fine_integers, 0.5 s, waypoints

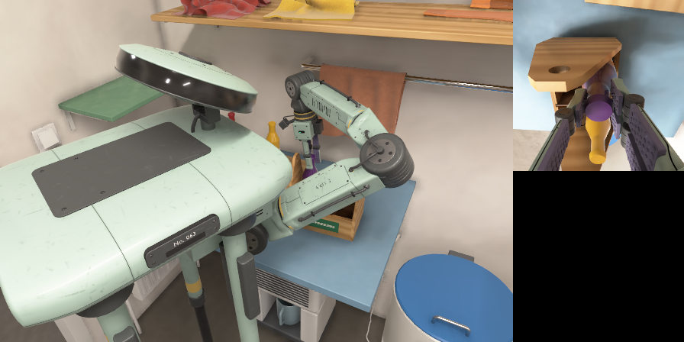R 557 105 194, 6 -12 -99, 90 43 0, 28. Base. Camera -157 -571 817, 49 67 -56, 78 -63 -6
55666,10512,19355,16065,25562,-1073,2763,0,0,0

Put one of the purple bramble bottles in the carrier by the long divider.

55592,10500,16782,16064,25574,-1085,76,9,0,0
